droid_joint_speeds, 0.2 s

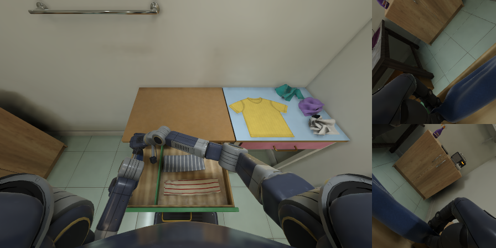R joints -15 43 -65 61 56 -34 -38, 403 265 801, 21 24 -95, -5 97 23, 0, tips 15 38 125, 25 51 126, 6 52 125, -10 43 56, -22 42 51. L joints -16 -26 4 125 -27 -114 91, 191 269 802, -21 -14 -97, 3 -99 13, 0, tips 15 -36 125, 24 -51 126, 6 -51 125, -10 -43 56, -22 -42 51. Torso joints 597. Base. Head 0 54. Camera 105 1 1448, 58 0 -81, 0 -100 0

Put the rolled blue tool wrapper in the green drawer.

[-0.09, -0.07, 0.01, -0.26, 0.17, 0.21, -0.26, 1.00, 0.000, 0.000, 0.000, 0.000, 0.000, 0.000, 0.000, 0.000, 0.000, 0.000, 0.000, 0.000, 0.000, 0.000, 0.000, 0.04, -0.09, -0.05, -0.25, 0.04, 0.29, 0.21, 1.00, 0.000, 0.000, 0.000, 0.000, 0.000, 0.000, 0.000, 0.000, 0.000, 0.000, 0.000, 0.000, 0.000, 0.000, 0.000, 0.001, 0.000, 0.000, 0.00, 0.00, 0.00]
